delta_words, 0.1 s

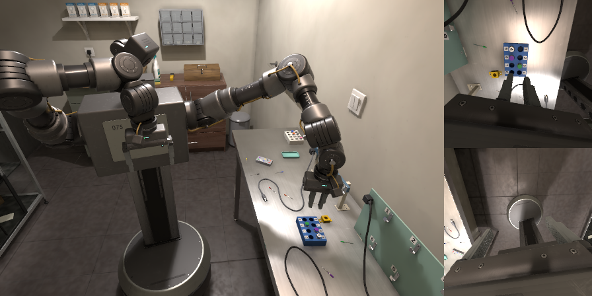R -214 451 603, 0 100 0, -95 0 -30, 110. L 323 614 594, 0 100 0, -98 0 18, 21. Base. Camera 757, 0 55 84, 100 -1 0

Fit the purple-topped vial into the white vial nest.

R right 0 tipaway 0 L right 15 down 41 near 18 cw 9 B500500500
